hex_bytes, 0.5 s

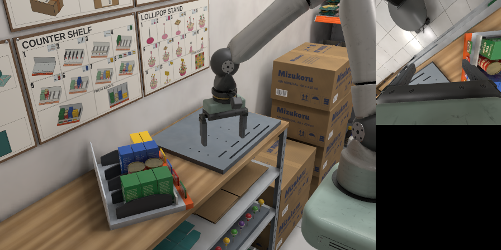R 87 504 906, 0 100 0, -94 -1 -35, 110. Base. Camera 688, -1 45 89, 100 3 0

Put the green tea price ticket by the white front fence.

done
